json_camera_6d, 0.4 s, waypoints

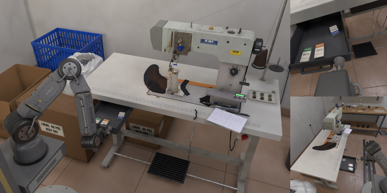R -192 173 1408, 33 -20 92, 94 20 -29, 40. Base. Camera 1007, -1 -81 -58
{"arm": {"position": [-0.192, 0.173, 1.408], "rotation": [0.128, -0.958, -0.256, 0.935, 0.202, -0.290], "gripper": 0.040}, "base": [0.000, 0.000, 0.000]}

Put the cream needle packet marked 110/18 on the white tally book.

{"arm": {"position": [-0.190, 0.148, 1.409], "rotation": [0.220, -0.975, 0.019, 0.936, 0.206, -0.287], "gripper": 0.040}, "base": [0.000, 0.000, 0.000]}
